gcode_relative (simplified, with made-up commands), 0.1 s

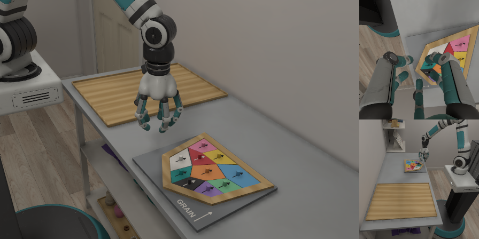R 344 -352 164, 1 0 -100, 44 -90 1, 53, tips 0 -34 146, 33 -11 147, 20 28 147, -20 28 147, -33 -11 146. Base. Camera -70 -1023 641, 51 70 -51, 83 -56 6

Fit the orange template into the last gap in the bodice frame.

G91 G1 X-11.0 Y11.1 Z0.5 A0.0 B0.0 C0.0 S53.2
